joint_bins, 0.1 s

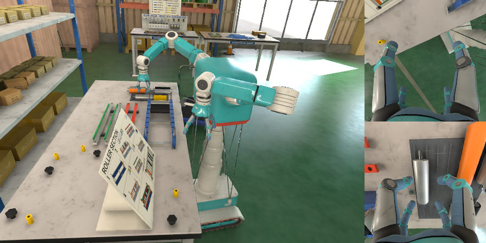R joints 102 81 -113 106 -76 64 3, 441 -390 926, 1 0 -100, -83 -56 -1, 65, tips 0 -39 123, 39 0 123, 0 39 123, -39 0 123. L joints 96 116 -79 133 -65 92 -41, 275 421 1066, 0 0 -100, 21 -98 0, 126, tips 0 73 123, 73 0 123, 0 -73 123, -73 0 123. Torso joints 424. Base. Camera 586 1228 1586, -24 -84 -49, -97 24 6

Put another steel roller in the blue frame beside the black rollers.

125 125 128 128 125 124 129 133 128 128 128 128 128 128 128 128 128 128 128 128 128 128 128 128 128 128 128 255 128 128 128 128 128 128 128 128 128 128 128 128 128 128 128 128
